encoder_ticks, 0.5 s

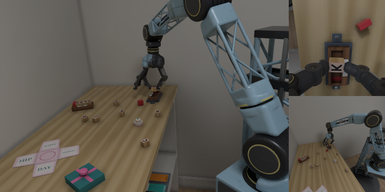R joints 86 25 -18 88 11 67 -55, -36 -692 86, 4 -4 -100, 62 -78 6, 23, tips 0 -25 175, 30 95 176, 0 21 177, -30 95 176. Torso joints 238. Base. Camera 706 290 496, -53 -77 -35, -80 59 -9
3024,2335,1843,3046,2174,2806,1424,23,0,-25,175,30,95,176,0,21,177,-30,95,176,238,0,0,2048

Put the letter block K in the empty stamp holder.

3021,2337,1838,3054,2169,2794,1433,8,0,-18,173,30,95,176,0,10,173,-30,95,176,238,0,0,2048
